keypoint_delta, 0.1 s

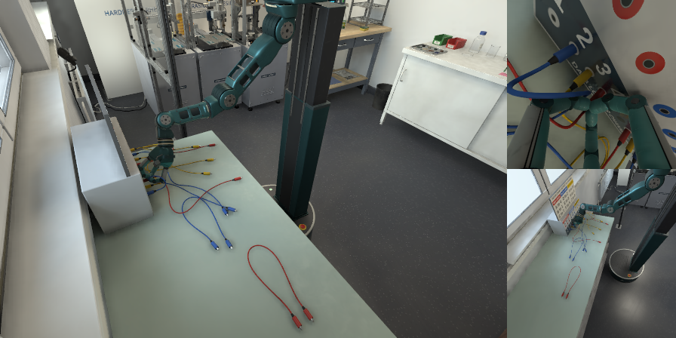R -405 741 806, -55 78 -30, -75 -31 58, 1, tips 0 -10 137, 5 3 134, -9 5 138. Base. Camera 792, 1 64 76, 100 -2 0

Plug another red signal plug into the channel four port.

R502500501513506489486495510t500491499i511506502m492505498 B500500500
